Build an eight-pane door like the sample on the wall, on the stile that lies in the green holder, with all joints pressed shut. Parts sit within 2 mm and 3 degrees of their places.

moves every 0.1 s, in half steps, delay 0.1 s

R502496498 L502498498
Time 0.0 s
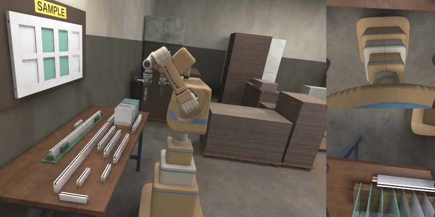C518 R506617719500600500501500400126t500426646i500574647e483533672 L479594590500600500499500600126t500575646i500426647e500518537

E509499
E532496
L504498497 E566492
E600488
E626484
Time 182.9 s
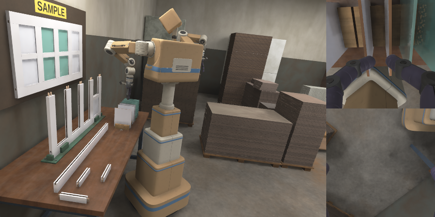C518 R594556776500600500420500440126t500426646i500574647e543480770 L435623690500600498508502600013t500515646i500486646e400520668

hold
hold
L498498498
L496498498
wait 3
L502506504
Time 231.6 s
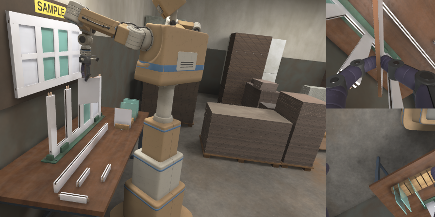C518 R559540685500600500435500424126t500426646i500574647e511464669 L384567568499600502572502431000t500506645i500491646e393478517

B490514505
hold
hold
hold
hold
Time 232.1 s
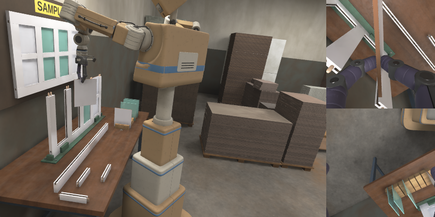C518 R557540678500600500437500423126t500426646i500574647e509464660 L383567558499600502573502432000t500506645i500491646e393478507

hold
hold
hold
hold
hold
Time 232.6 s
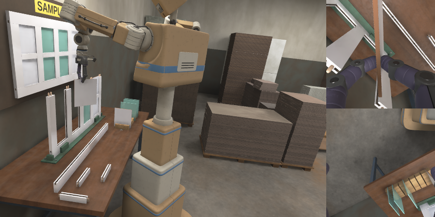C518 R557540678500600500437500423126t500426646i500574647e509464660 L384567557499600502573502432000t500506645i500491646e393478506

hold
L498490488500496500500
L488478476500488500500
L471456467502476500500
L455432461502466500500e512462474
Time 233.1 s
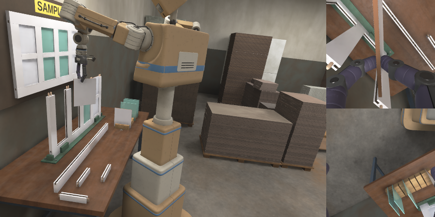C518 R557540678500600500437500423126t500426646i500574647e509464660 L382565556499600502576502435000t500506645i500491646e393477505

L442412459502456500500e519448479
L434398457502450500500e524442492
L433398459502448500500e526444504
L433400461502450502500e527444520
L442422469500460502500
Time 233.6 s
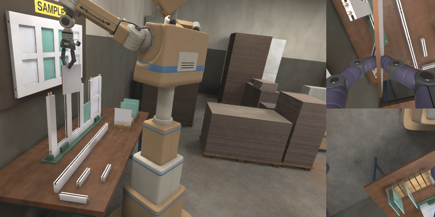C518 R557540678500600500437500423126t500426646i500574647e509464660 L367543546498600504595503468000t500506645i500491646e398465499

L451444476500468502500
L466484487500480502500
L477514494
L488528496
L498528498
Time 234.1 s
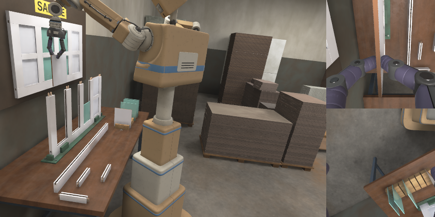C518 R557540678500600500437500423126t500426646i500574647e509464660 L355534541497600504600504492000t500506645i500491646e400461504

L504516499
L504504499
hold
hold
hold
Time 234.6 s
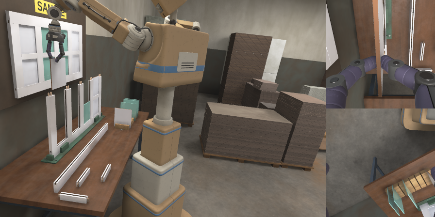C518 R557540678500600500437500423126t500426646i500574647e509464660 L354538541496600504600504492000t500506645i500491646e399464503

hold
hold
L506496499
hold
Li500544464
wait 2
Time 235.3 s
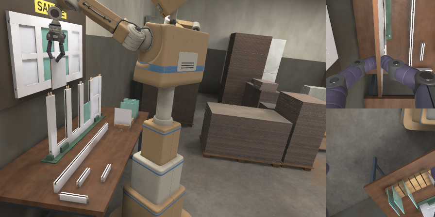C518 R557540678500600500437500423126t500426646i500574647e509464660 L354538541496600504600504492000t500506645i500491646e399463503

L505510497
L505522495502498502500
L505526495
L503524496
L504514499
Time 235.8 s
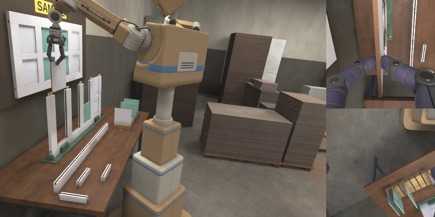C518 R557540678500600500437500423126t500426646i500574647e509464660 L355543540495600504600505493000t500506645i500491646e398466501

L504504499
hold
hold
L504498499
L504500499500502500500
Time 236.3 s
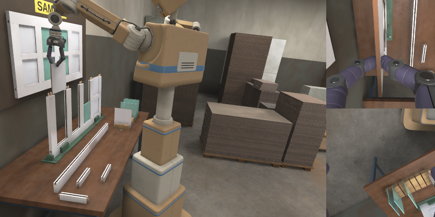C518 R557540678500600500437500423126t500426646i500574647e509464660 L355544540495600504600505493000t500506645i500491646e397467500

L504504499
L504504499
L504506499
L504504499
hold
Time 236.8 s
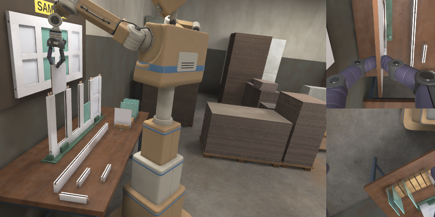C518 R557540678500600500437500423126t500426646i500574647e509464660 L355546540495600504600505492000t500506645i500491646e397468500

L502498498
Lt500473483i500544463
hold
L504500499
L504510499
L504526499498500500500
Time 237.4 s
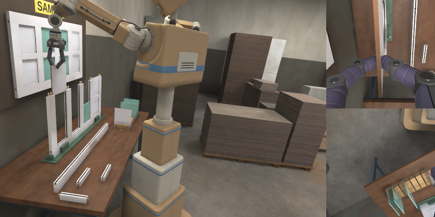C518 R557540678500600500437500423126t500426646i500574647e509464660 L355547540495600504600505492000t500506645i500491646e397468500

L502554498496500499500
L502580500496500501500
L502594500496498501500
L504602499e481570507
L504602499e481582503
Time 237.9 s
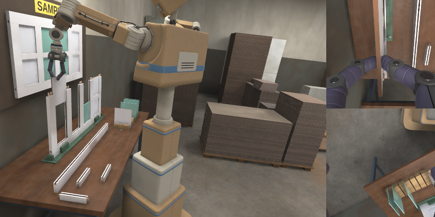C518 R557540678500600500437500423126t500426646i500574647e509464660 L355566540496600500600504493000t500506645i500491646e394477502

L503604496e485582504
L503600496e492574513
L503602496
L504604499
L504602501
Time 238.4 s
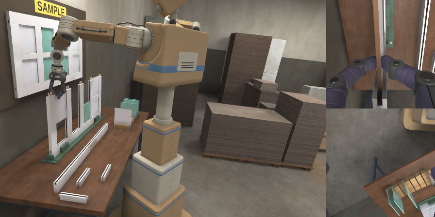C518 R557540678500600500437500423126t500426646i500574647e509464660 L355593540496600500600504493000t500506645i500491646e390496504

L502604500
L502602498
L502594498
L504584499
L502560500
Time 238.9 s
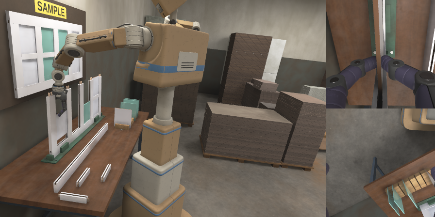C518 R557540678500600500437500423126t500426646i500574647e509464660 L355620540496600500600504493000t500506645i500492646e393515512

L502538500
L502522500
L502516498
L502512498
L504508499
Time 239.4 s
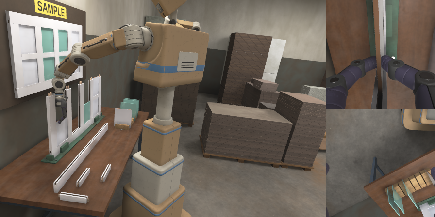C518 R557540678500600500437500423126t500426646i500574647e509464660 L354630540496600501600504493000t500506645i500492646e398525519

L504502499
hold
hold
L502496498
hold
hold
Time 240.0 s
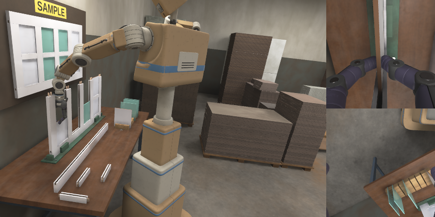C518 R557540678500600500437500423126t500426646i500574647e509464660 L354630540495600501600505493000t500506645i500492645e398526520

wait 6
Lt500479488i500536475
Lt500492497i500514494
Lt500501500i500499500
Lt500503500i500497500
Lt500505500i500496500
Lt500508500i500493500
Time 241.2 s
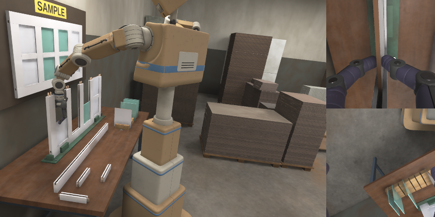C518 R557540678500600500437500423126t500426646i500574647e509464660 L354630540495600501600505493003t500508646i500489646e398526520

Lt500508500i500495500
Lt500505500i500497500
L505492497t500501500
L505484497
L507472497
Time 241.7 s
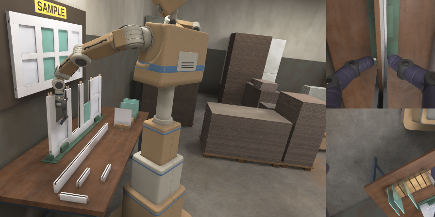C518 R557540678500600500437500423126t500426646i500574647e509464660 L354630540495600501600505493017t500517646i500484646e398526520

L507446497
L505420497
L505404497
L505400497
L504402499
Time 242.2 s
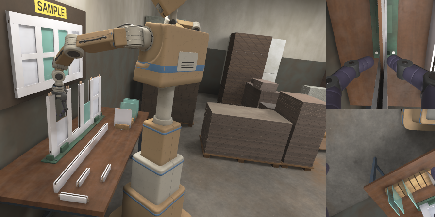C518 R557540678500600500437500423126t500426646i500574647e509464660 L354616540495600501600506493016t500516646i500484646e393514510

L504402499e493438483
L504400499
L504400499
L504402499
L506410499t500507500i500494500
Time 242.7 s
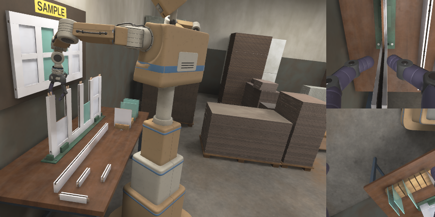C518 R557540678500600500437500423126t500426646i500574647e509464660 L355590540494600501600506492016t500516646i500484646e390498502

L509432497
L512460500
L520502501
L526542500498500498500
L535580499e497540506
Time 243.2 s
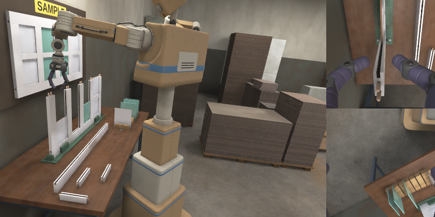C518 R557540678500600500437500423126t500426646i500574647e509464660 L357578540495600501600505493028t500523646i500478646e391492499

L542602500e499550506
L556614494500498498500e502556500
L563612485
L572606469
L577594457
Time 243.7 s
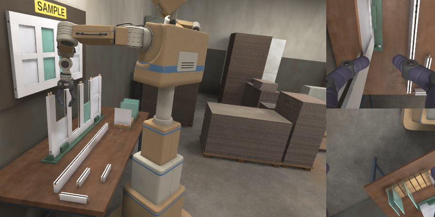C518 R557540678500600500437500423126t500426646i500574647e509464660 L368604539497600499600503493029t500523646i500478646e391504499

L575576449502500498500
L569560448
L560542453e511520465
L558536454e511516469
L567540448e513518468
